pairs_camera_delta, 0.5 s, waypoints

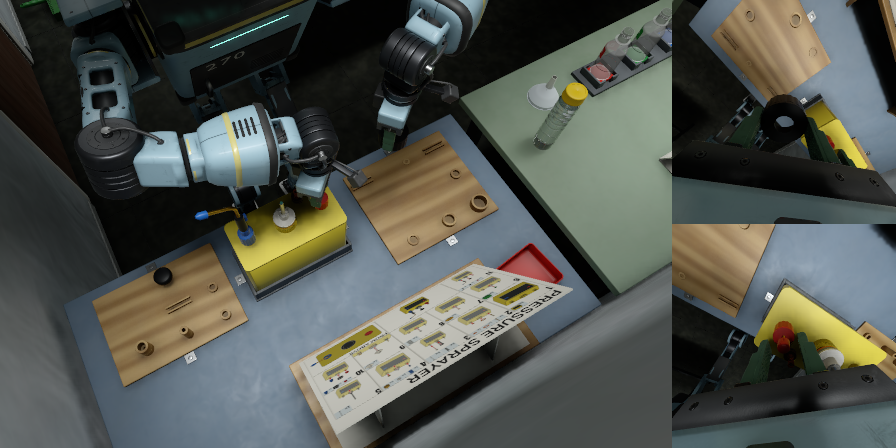R -34 -65 1013, 1 39 92, -28 89 -37, 38. L 114 -182 985, 0 40 91, -36 85 -38, 57. Base. Camera 1141, 0 -40 -92

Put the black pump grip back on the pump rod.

R: position x=-11 y=-22 z=-33 rotation rx=-0.2 ry=+0.3 rz=+0.4 grip=+1 | L: position x=+0 y=+0 z=+0 rotation rx=-0.2 ry=+0.1 rz=+0.1 grip=-10 | base forward=+0 left=+0 turn_left=+0.0
